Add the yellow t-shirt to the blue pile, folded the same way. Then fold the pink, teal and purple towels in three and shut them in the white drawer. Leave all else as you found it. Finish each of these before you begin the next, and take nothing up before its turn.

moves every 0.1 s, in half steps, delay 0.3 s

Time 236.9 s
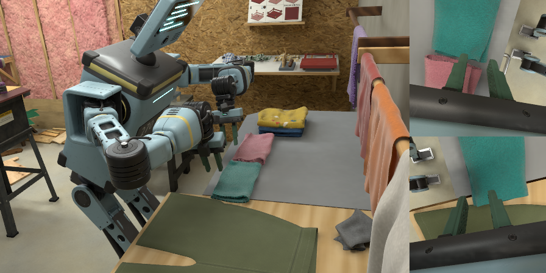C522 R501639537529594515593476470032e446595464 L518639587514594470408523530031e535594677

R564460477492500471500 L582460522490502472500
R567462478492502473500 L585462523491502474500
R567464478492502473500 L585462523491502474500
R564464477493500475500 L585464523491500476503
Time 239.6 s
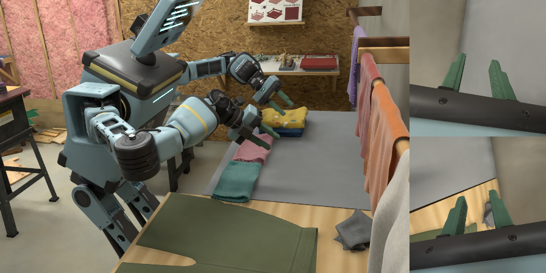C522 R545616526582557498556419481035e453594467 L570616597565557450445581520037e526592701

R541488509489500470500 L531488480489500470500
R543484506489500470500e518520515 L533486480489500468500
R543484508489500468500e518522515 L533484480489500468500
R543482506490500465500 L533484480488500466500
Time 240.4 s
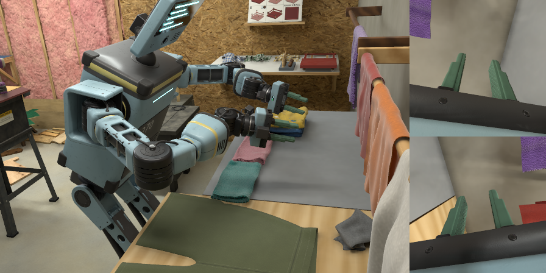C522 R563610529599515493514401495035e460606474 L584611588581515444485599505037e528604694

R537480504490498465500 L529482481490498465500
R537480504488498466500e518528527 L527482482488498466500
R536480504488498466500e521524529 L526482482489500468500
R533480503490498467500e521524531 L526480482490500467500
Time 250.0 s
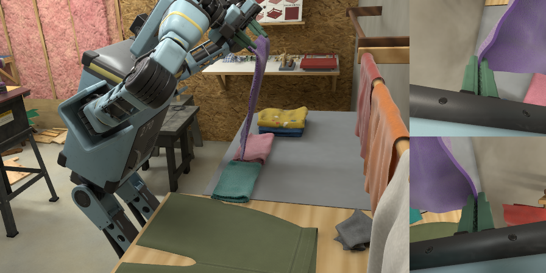C522 R534549545575566508566428479003e462555484 L549550591557566451434572521003e529560679

R546508486495502487500 L546508486497498486500
R548510485493502487500 L548510485497498486500
R550512484493502486500 L550512484497498484500
R549512483494502483500 L550510484496498482500
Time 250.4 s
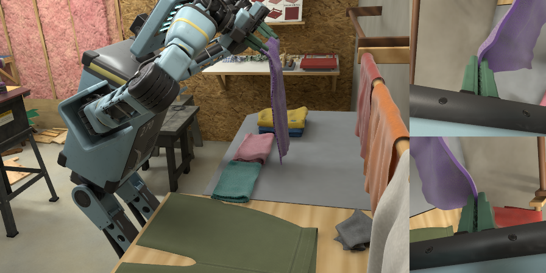C522 R543551542580560505559422481003e464558484 L558551588563559450441578519003e530562678

R551512482494502483500 L550512484496498482500
R551512482494502483500 L551512482496498482500
R552514484495500485500e509516501 L553514483497500484500
R552516484496500489500e510514503 L552516484498500488500
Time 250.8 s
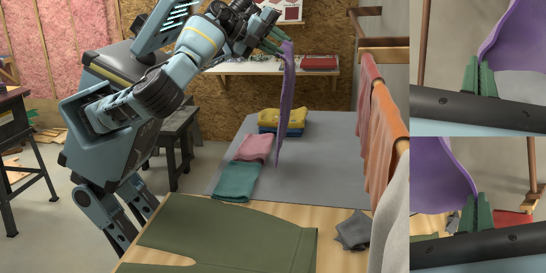C522 R554554538586551501550415484003e466562484 L568554584570551450450585516003e532567678

R552518484497500491500 L552518484497500491500
R550518486497500491500 L550516484497500491500
R548518487497500491500 L550520484497500491500e506516492
R548518485497500491500 L548520485497500491500e505516496
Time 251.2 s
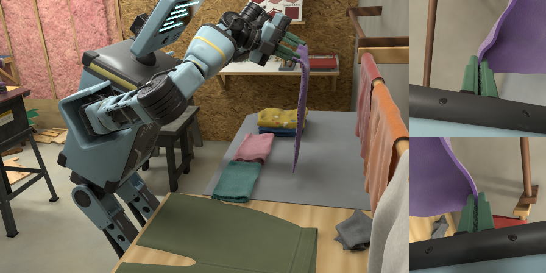C522 R567558534590543499542410487003e469566484 L581557580575542449458590514003e533571676

R546518486499500490500 L544520486497500491500
R542520487499500492500 L542520487497498492500
R540520488497500492500 L542518487497498492500
R538518488497500492500 L538518488497500492500
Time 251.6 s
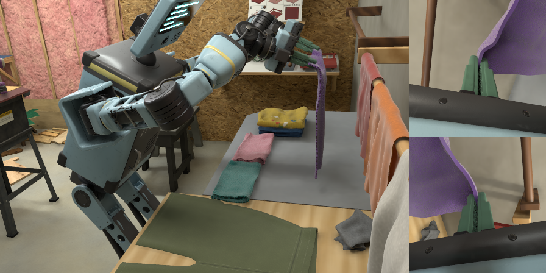C522 R576561531593538498537408489003e472570486 L590561577577537448463592512003e535575674

R536516489497500492500 L535516492497500492500
R531516491498500494500 L533516492498500494500
R527514492498500494500 L529514492498500494500
R523512492 L523512492
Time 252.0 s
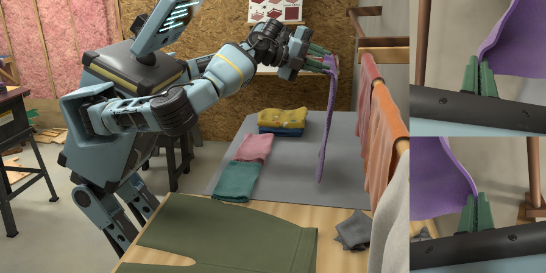C522 R584566529594533497533406490003e475574488 L599565575579533448468594510003e536579671

R513506495499500496500 L511508496499500496500
L504502501
hold
R500500500
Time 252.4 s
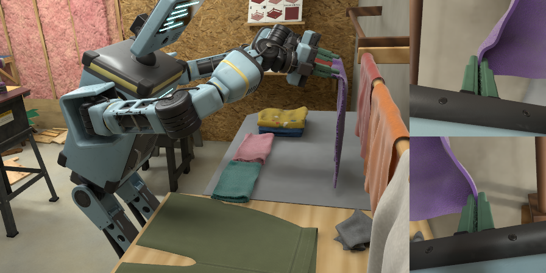C522 R589568527595531497530405491003e476577489 L604568573580530447470595509003e536581669

hold
hold
hold
L500498500
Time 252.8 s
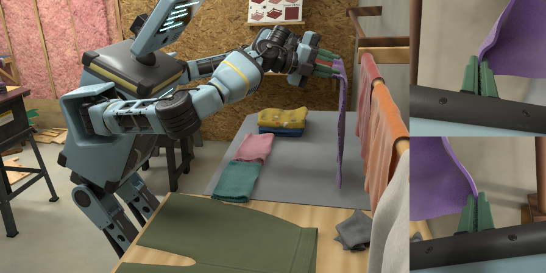C522 R589568527595530497530405491003e476577489 L604568573580530447470595509003e536581669

hold
hold
hold
hold
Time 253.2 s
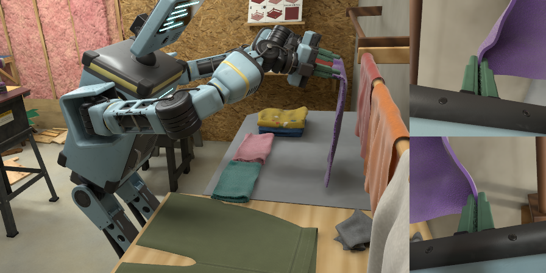C522 R589568527595530497530405491003e476577489 L604568573580530447470595509003e536581669

hold
hold
hold
hold
